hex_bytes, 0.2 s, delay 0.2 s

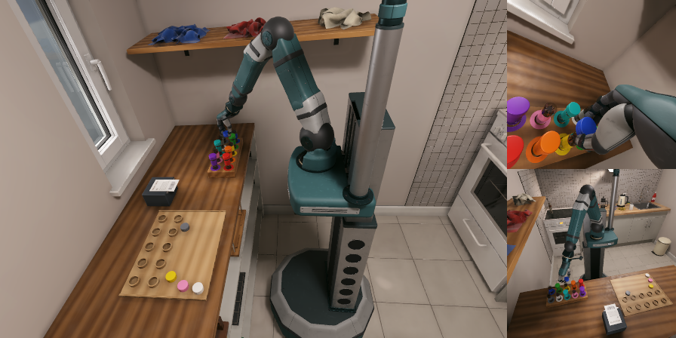R -201 691 1162, 0 100 -1, -69 1 73, 29, tips 16 24 125, 22 68 126, 4 69 125. Base. Camera 870, -6 62 78, 100 10 0

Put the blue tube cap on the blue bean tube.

67199383080A8088B7D94800800800800800800800800800800800800
